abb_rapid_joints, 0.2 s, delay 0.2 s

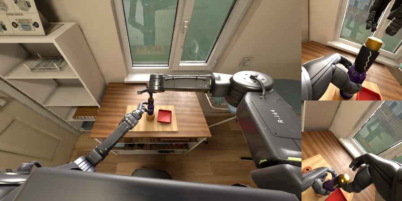R joints 86 17 -101 97 47 -66 77, 539 43 291, 0 0 -100, 97 26 0, 45, tips 13 11 105, 20 68 105, 5 68 105, -8 34 56, -18 33 50. L joints 6 18 -33 95 -7 -27 99, 537 46 162, 41 -76 -50, -88 -47 0, 44, tips 13 -8 105, 20 -63 106, 5 -65 105, -8 -34 56, -18 -33 50. Torso joints 878. Base. Head 5 52. Camera 129 7 761, 61 5 -79, 8 -100 0
T_ROB_R: MoveAbsJ [85.8,16.8,-101.1,96.7,47.5,-66.1,77.5], vmax, fine, tool0;
T_ROB_R: g_MoveTo 44.8;
T_ROB_R: Set_thumb [12.9,10.8,104.5];
T_ROB_R: Set_index [19.8,68.2,105.2];
T_ROB_R: Set_middle [5.2,68.1,105.3];
T_ROB_R: Set_ring [-8.4,33.5,55.8];
T_ROB_R: Set_little [-18.3,32.7,50.3];
T_ROB_L: MoveAbsJ [5.9,18.2,-33.0,95.5,-7.2,-26.7,99.2], vmax, fine, tool0;
T_ROB_L: g_MoveTo 43.9;
T_ROB_L: Set_thumb [13.0,-7.9,104.5];
T_ROB_L: Set_index [19.8,-63.4,106.0];
T_ROB_L: Set_middle [5.4,-65.3,105.2];
T_ROB_L: Set_ring [-8.0,-34.1,55.8];
T_ROB_L: Set_little [-18.1,-32.9,49.8];
Set_torso [878.3];
Set_base [0.0,0.0,0.0];
Set_head [4.6,51.9];

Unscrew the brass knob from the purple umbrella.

T_ROB_R: MoveAbsJ [85.8,16.9,-101.1,96.6,47.4,-66.0,77.5], vmax, fine, tool0;
T_ROB_R: g_MoveTo 40.3;
T_ROB_R: Set_thumb [12.8,14.8,104.5];
T_ROB_R: Set_index [19.8,65.2,105.2];
T_ROB_R: Set_middle [5.2,65.1,105.4];
T_ROB_R: Set_ring [-8.4,33.6,55.0];
T_ROB_R: Set_little [-17.9,32.7,49.6];
T_ROB_L: g_MoveTo 25.9;
T_ROB_L: Set_thumb [15.0,-38.5,97.4];
T_ROB_L: Set_index [18.7,-48.1,101.5];
T_ROB_L: Set_middle [4.5,-50.5,101.1];
T_ROB_L: Set_ring [-7.9,-34.2,51.6];
T_ROB_L: Set_little [-17.0,-33.9,46.4];
Set_base [0.0,0.1,0.0];
